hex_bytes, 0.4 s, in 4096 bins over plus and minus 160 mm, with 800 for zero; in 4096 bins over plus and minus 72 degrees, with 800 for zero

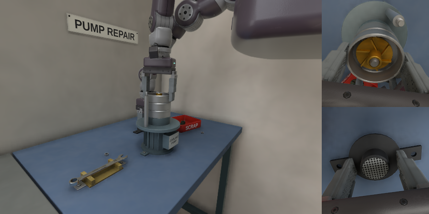R -57 251 725, -1 100 0, -60 0 -80, 66. L -5 90 547, -1 100 -1, -93 0 37, 82. Base. Camera 276, 1 23 97, 100 -3 0

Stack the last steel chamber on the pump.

801805801807802801B1180680180B800800800005800800800
